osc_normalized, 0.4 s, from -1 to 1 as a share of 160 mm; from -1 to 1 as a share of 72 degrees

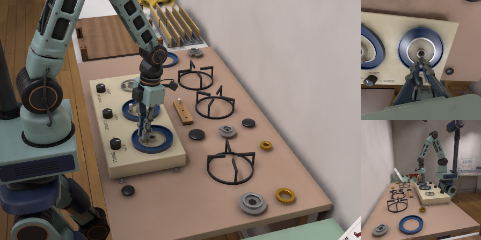R 318 63 101, -16 -6 -99, 35 -94 0, 11. Base. Camera 125 -1054 966, 22 78 -59, 96 -27 0

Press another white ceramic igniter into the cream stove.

[0.003, 0.004, -0.007, 0.000, 0.000, 0.000, 0.66, 0.000, 0.000, 0.000]
